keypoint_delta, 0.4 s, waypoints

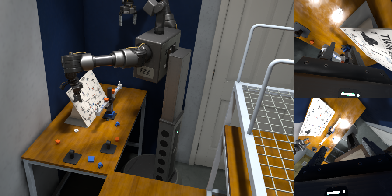R -98 532 1949, 0 100 0, 77 0 64, 110. L -385 965 1597, 20 97 13, -36 -5 93, 48. Base. Camera 2013, 4 50 86, 100 -7 0

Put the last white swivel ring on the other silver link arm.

R500500501 L471607460493503496517496507 B500500500
